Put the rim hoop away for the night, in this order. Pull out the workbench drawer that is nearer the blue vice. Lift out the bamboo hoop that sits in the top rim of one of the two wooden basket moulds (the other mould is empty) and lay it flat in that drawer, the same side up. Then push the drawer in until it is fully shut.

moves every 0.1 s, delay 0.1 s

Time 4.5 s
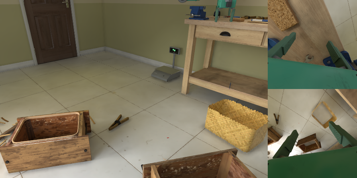C526 R670537627501600501600499502104e582470664 L711535730504600493401505511104e621494764

hold
L499493499
L497481497
L494469494
L493461493
L493462493
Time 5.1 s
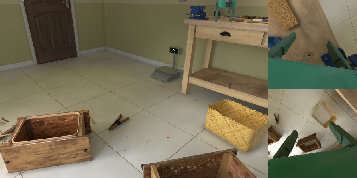C526 R670537627501600501600499502104e582470664 L709526728504600493401505511104e622492764

L495469495
L496481497
L498492499
hold
hold
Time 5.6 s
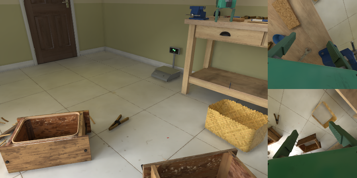C526 R670537627501600501600499502104e583470664 L707515727504600493401505511104e624488764

hold
R500501499
R500504497499501500500
R499508494497503500500
R499512492496505499500
R499516490495506499500
R499519487493507498500
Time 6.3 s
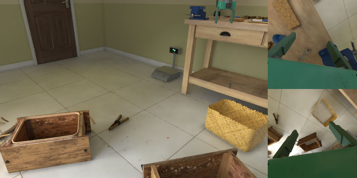C526 R670540625501600498600498498104e582471664 L707515727504600493401505511104e624488764

R498522484492508498500
R498525482491509497500
R498528481490511496500
R498530480490511494500
R497532481490512493500
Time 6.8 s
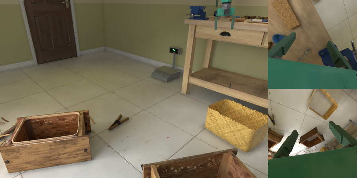C526 R669552617504599483598493483104e580477665 L707515727504600493401505511104e624488764

R498532481489512491500
R500533483489512489500
R503532486489511486500
R508529491490511484500
R514526498492509482500
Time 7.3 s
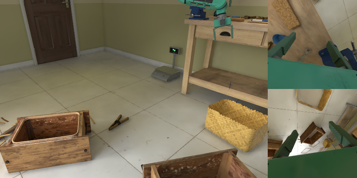C526 R669568608515592464590473466104e576485667 L707515727504600493401505511104e624488764

R523522507494507479500
R529518515496505476500
R532515521498502475500
R532510522500499474500
R528506520500496474500
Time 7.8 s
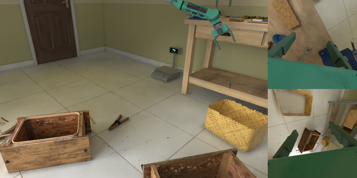C526 R680580611541578453569440460104e572493670 L707515727504600493401505511104e624488764

R522500514500493476500
R515497509498491478500
R510492506497489480500 L500500499
R505491507496487481500
R500489509496486482500
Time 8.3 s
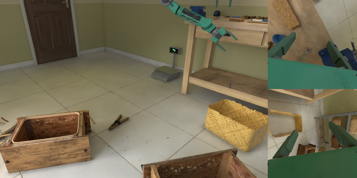C526 R690580618573555459545417468104e566499672 L707515727504600493401505511104e624488764

R495490512495485484500e487505502
R492489515495484485500e487505503
R488491518495484487500e487506503
R484491522496483488500
R482492525497483489500
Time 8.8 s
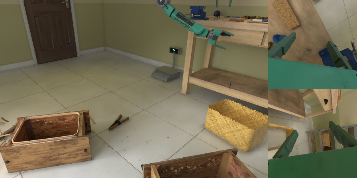C526 R687575625593529478526405484104e559502674 L707515726504600493401505511104e624488764

R480494528497483490500
R478495530497483490500
R476496532498484491500
R474498532499484493500
R474499532499485494500
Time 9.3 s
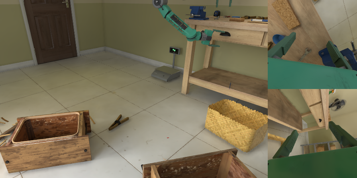C526 R677571639599512506512401495104e554503676 L707515726504600493401505511104e624488764

R473500531499485494500
R473501530499486495500
R475501527499487496500
R477501525499488497500
R479501523499489497500
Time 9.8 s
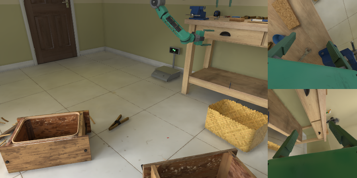C526 R663571655595504530504400499104e550504679 L707515726504600493401505511104e624488764

R481501520499491498500
R483501517500492498500
R486501514500493498500
R489501510500495499500
R493500507500497500500
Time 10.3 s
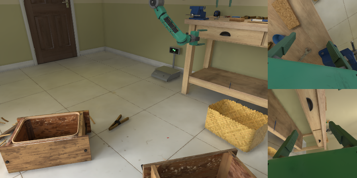C526 R653572665590500544500400500104e548504681 L707515726504600493401505511104e624488764

R496500504500498500500
hold
hold
hold
hold
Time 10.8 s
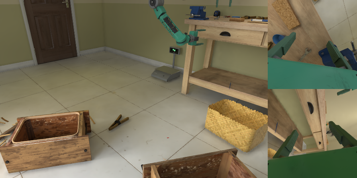C526 R651572666588500547500400500104e547504681 L707515726504600493401505511104e624488764

B501500502
B506503512
R500500500 B516509529
B525514546
B531518557
B533519560
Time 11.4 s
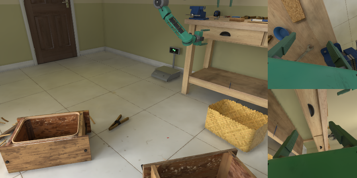C526 R665572670583500556500400500104e557504675 L714515735505600493400505500104e627488764

B530517555
B523513543
B514508527
hold
hold
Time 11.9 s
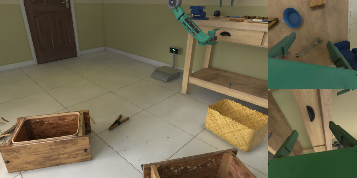C526 R686572678573500568500400500104e581504665 L725515751506600494401505485104e634488765

hold
hold
hold
hold
hold
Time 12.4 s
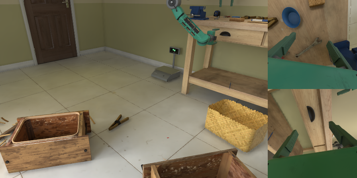C526 R685572678573500568500400500104e580504665 L724515750506600494401505485104e633488765

R504500504500500500490
R510501508500500500477
R513501511
R514500511500500500464
R513500512
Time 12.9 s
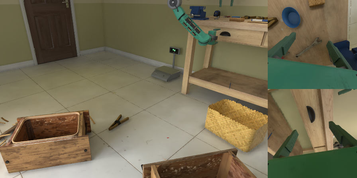C526 R689572681573500568500400500104e582504664 L724515750506600494401505485104e633488765

R513500513500500500461
R516499516
R519499519
R523499522
R524500523
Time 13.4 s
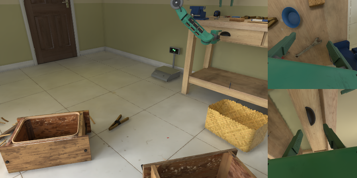C526 R697572690573500568500400500063e586504663 L724515750506600494401505485104e633488765

R521500520
R515500514
R507500507
hold
hold
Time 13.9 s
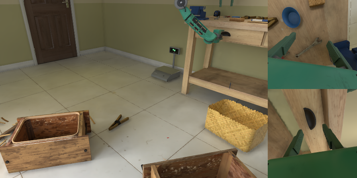C526 R705572697573500568500400500062e593504662 L724515750506600494401505485104e633488765

hold
hold
R506501507500500500497
R512502515500500500491
R520502524
R523502527500500500487
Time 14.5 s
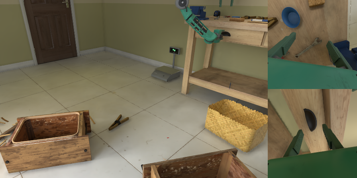C526 R708573701573500568500400500062e596504663 L724515750506600494401505485104e633488765

R521502524
R516501518500500500492
R513501513
R511501510
R507500507
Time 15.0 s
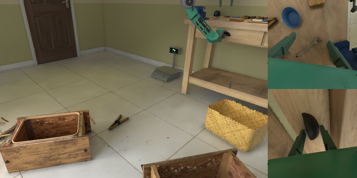C526 R717573711573500568500400500046e608503665 L724515750506600494401505485104e633488765

hold
hold
R500500499500500500474
R501500499
hold
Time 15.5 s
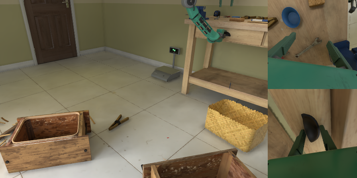C526 R719573712573500568500400500046e610502665 L724515750506600494401505485104e633488765

hold
hold
hold
hold
hold
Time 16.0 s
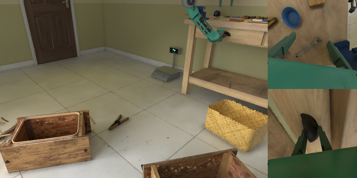C526 R719573712573499568499400500034e610502665 L724515750506600494401505485104e633488765

hold
hold
R493502495
R486502488
R475502477
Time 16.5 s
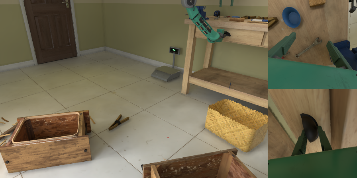C526 R718573712573499568499400500033e610502665 L724515751506600494401505485104e633488765

R464502467
R456502459
R453502457
R453502456
R454502457
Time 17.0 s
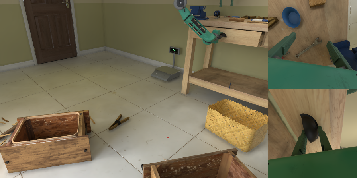C526 R701573696572499569499400500033e592505662 L724515751506600494401505485104e634488765

R454502457
R454502457e478497510
R454502457e485496511
R455502457e491497511
R455502457e497498510
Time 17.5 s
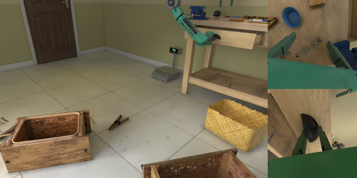C526 R679573675572499569499400499033e580504666 L724515751506600494401505485104e633488765

R456502458
R457502459499501501500
R458502460
R463502465
R470502471
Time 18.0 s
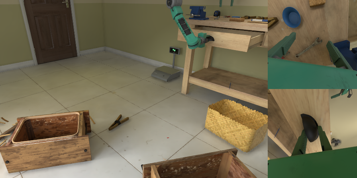C526 R657573655573499569499400499034e581503668 L724515751506600494401505485104e633488765

R479502479
R485502485
R488502488
R489502489
R491502491
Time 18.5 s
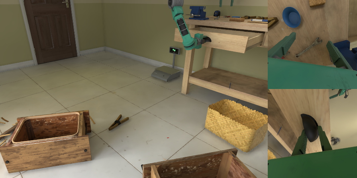C526 R649573648573499569499400499033e584503665 L724515751506600494401505485104e633488765

hold
hold
hold
R499500499500500500500
hold
hold
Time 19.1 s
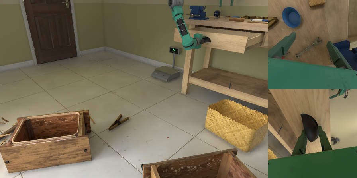C526 R648573647573499569499400499033e584503664 L724515750506600494401505485104e633488765

hold
R500500500
hold
hold
hold
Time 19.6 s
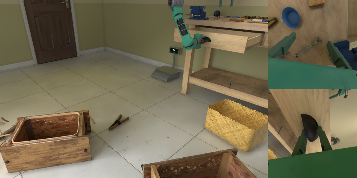C526 R648573647573499569499400499033e584503664 L724515750506600494401505485104e633488765

R500500500500500500512
hold
hold
hold
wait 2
R498500498
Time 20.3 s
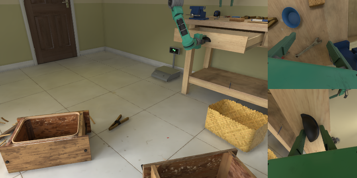C526 R648573647573499569499400499045e584503664 L724515750506600494401505485104e633488765

R491501492499500501500
R483503484500501502500
R475507477501501506500
R473510476502501510500
R479514484503501515500
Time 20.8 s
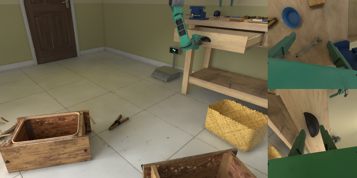C526 R642574641574501568503400499045e585503661 L724515750506600494401505485104e633488765

R486518494505501518497
R491519500506502519500
R492519499505502519500
R491519498504502519500
R490519498504503519500
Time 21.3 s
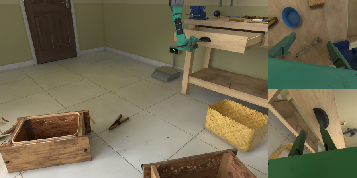C526 R634583637573518566532406490043e584503660 L724515750506600494401505485104e633488765

R489519498504503519500
R489519498504504519500
R488519496503504519500
R487518496502505519497
R485518495502505520500
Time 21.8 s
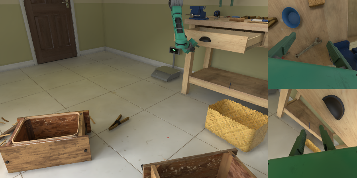C526 R629592636567536564560422481042e584503663 L724515750506600494401505485104e633488765

R484518494501506520500
R484519493501506519500
R483518493500507518500
R482517492499507518500
R481517492499507519500
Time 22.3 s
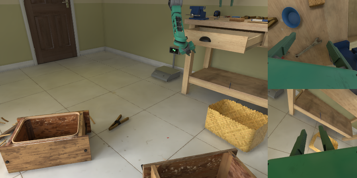C526 R621602633558556559580447472039e584503666 L724515750506600494401505485104e633488765

R480517491499508519500
R480515490498508518497
R478514489497508518500
R477513489496509518500
R476511488495509517500
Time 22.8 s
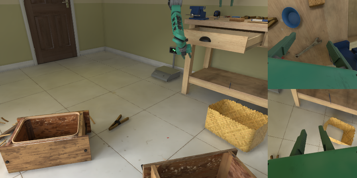C526 R610610628545574550588473461039e584503670 L724515750506600494401505485104e633488765

R475510487495509517500
R475509486495509517500
R474508484494510517500
R473507485493510516500
R472505485492509516500
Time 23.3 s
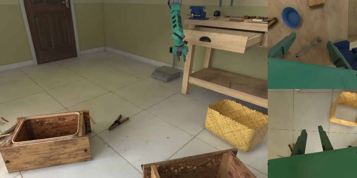C526 R598615621527589537585496447036e585502674 L724515750506600494401505485104e633488765

R472503484492509515497
R472501483491509515500
R471499481490510515500
R470496481490510515497
R470494481489509514500
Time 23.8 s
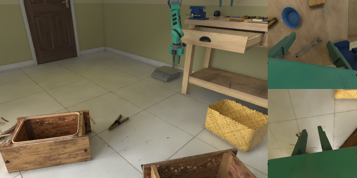C526 R583616612507598519574508433033e585501678 L724515750506600494401505485104e633488765

R470492480488508514500
R470490480488509513500
R471488480488509513500
R470486479487508513500
R470486480487508513497
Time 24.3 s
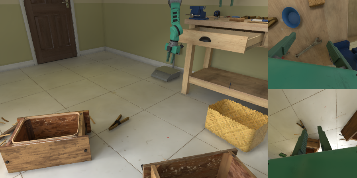C526 R568612602485599500559509420033e586500682 L724515750506600494401505485104e633488765

R471486480487508512500
R475487482488507511500
R481490486491505508500
R487493492494503506500
hold
